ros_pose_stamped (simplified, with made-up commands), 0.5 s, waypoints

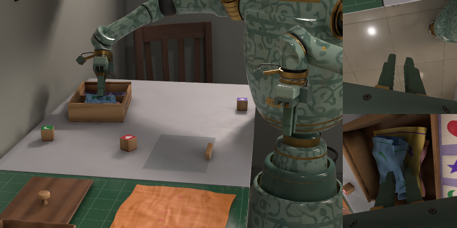R 491 -493 59, 35 42 -84, -54 -64 -55, 16. L 437 299 151, 1 0 -100, -94 -34 -1, 16. Base. Camera 1472 1146 650, -58 -74 -33, -78 62 0
right_pose: {position: {x: 0.4909, y: -0.4930, z: 0.0588}, orientation: {x: -0.900, y: 0.331, z: -0.099, w: 0.267}}
right_gripper: {position: 0.0162}
left_pose: {position: {x: 0.4366, y: 0.2994, z: 0.1512}, orientation: {x: -0.820, y: 0.573, z: -0.006, w: 0.003}}
left_gripper: {position: 0.0158}
base: {forward: 0.0000, left: 0.0000, turn_left: 0.000}

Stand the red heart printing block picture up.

right_pose: {position: {x: 0.4857, y: -0.4952, z: 0.1038}, orientation: {x: -0.975, y: 0.195, z: -0.039, w: 0.102}}
left_pose: {position: {x: 0.4366, y: 0.2998, z: 0.1512}, orientation: {x: -0.820, y: 0.573, z: -0.007, w: 0.002}}
base: {forward: 0.0001, left: 0.0002, turn_left: 0.001}
